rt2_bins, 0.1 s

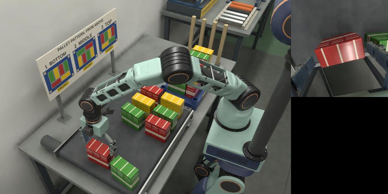R 520 285 108, 0 0 -100, -100 9 0, 128. Base. Camera 56 843 1065, 29 -66 -69, -91 -41 0

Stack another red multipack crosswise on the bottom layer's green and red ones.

0 128 128 126 128 128 128 19 128 128 128
